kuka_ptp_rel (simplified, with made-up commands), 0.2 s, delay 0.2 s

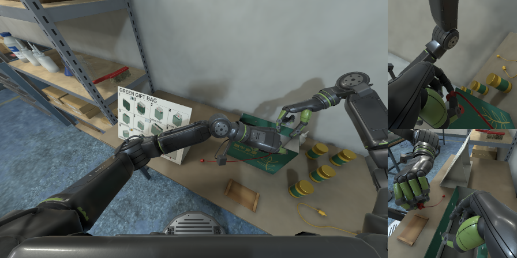R joints 49 59 -28 77 115 -108 -31, 402 -345 1033, -52 26 -81, 46 89 -1, 15, tips 15 25 124, 15 68 125, 7 43 75, -10 40 66, -22 39 59. L joints 56 -1 -71 93 85 -39 -54, 331 -277 1009, 13 -64 -76, 47 71 -52, 2, tips 18 -34 106, 18 -58 108, 6 -45 63, -10 -43 56, -22 -42 51. Torso joints 445. Base. Head 0 50. Camera 100 -3 1409, 64 0 -77, 0 -100 0

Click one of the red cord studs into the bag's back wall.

R: PTP_REL {A1 0.06, A2 -0.01, A3 0.00, A4 0.07, A5 0.01, A6 -0.01, A7 0.12}
R: GRIP(14.5)
L: PTP_REL {A1 0.28, A2 -0.09, A3 -0.49, A4 -0.13, A5 0.29, A6 0.62, A7 -0.16}
L: GRIP(0.3)
